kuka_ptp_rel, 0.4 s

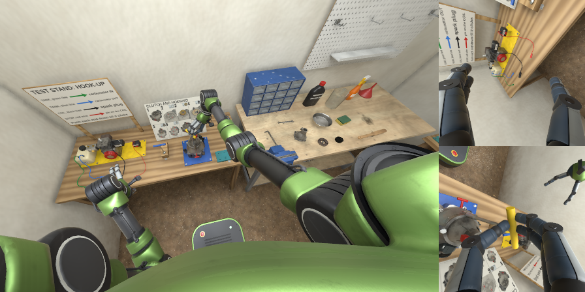R joints -12 46 46 13 -97 -109, 636 33 1140, -43 69 -59, -31 50 81, 7, tips 0 -12 144, 12 13 146, -12 13 146. L joints 26 -15 134 0 -109 0, 425 386 1147, 69 33 -65, -58 -28 -76, 126, tips 0 75 145, 12 -74 147, -12 -74 147. Torso joints 842. Base. Head -12 58. Camera 102 -13 1834, 52 -11 -85, -21 -98 0

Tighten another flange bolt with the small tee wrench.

R: PTP_REL {A1 0.37, A2 -3.77, A3 6.83, A4 0.51, A5 -1.77, A6 6.38}
R: GRIP(0.0)
